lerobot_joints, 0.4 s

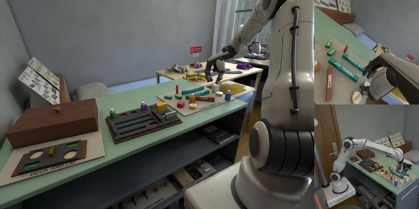R joints 41 23 89 24 53 -80, 630 -344 104, 3 0 -100, 100 7 3, 35, tips 21 38 176, 34 94 178, 9 95 178, -14 57 94, -30 55 84. Torso joints 413. Base. Camera -72 372 419, 81 -38 -44, -44 -90 -5
{"j1.pos": 41.0, "j2.pos": 22.7, "j3.pos": 88.5, "j4.pos": 23.6, "j5.pos": 53.3, "j6.pos": -80.2, "grip.pos": 25, "thumb_x.pos": 20.9, "thumb_y.pos": 38.4, "thumb_z.pos": 176.4, "index_x.pos": 34.0, "index_y.pos": 94.0, "index_z.pos": 178.1, "middle_x.pos": 9.3, "middle_y.pos": 94.8, "middle_z.pos": 177.9, "ring_x.pos": -13.9, "ring_y.pos": 56.9, "ring_z.pos": 93.8, "little_x.pos": -30.2, "little_y.pos": 55.1, "little_z.pos": 84.4, "t1.pos": 413.3, "forward.pos": 0.0, "left.pos": 0.0, "turn_left.pos": 0.0}

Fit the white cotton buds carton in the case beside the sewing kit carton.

{"j1.pos": 43.0, "j2.pos": 28.9, "j3.pos": 81.1, "j4.pos": 23.2, "j5.pos": 55.5, "j6.pos": -82.2, "grip.pos": 25, "thumb_x.pos": 21.1, "thumb_y.pos": 37.9, "thumb_z.pos": 176.4, "index_x.pos": 34.0, "index_y.pos": 94.0, "index_z.pos": 178.1, "middle_x.pos": 9.3, "middle_y.pos": 94.8, "middle_z.pos": 177.9, "ring_x.pos": -13.9, "ring_y.pos": 56.9, "ring_z.pos": 93.3, "little_x.pos": -29.8, "little_y.pos": 55.2, "little_z.pos": 84.5, "t1.pos": 413.3, "forward.pos": 0.0, "left.pos": 0.1, "turn_left.pos": 0.0}
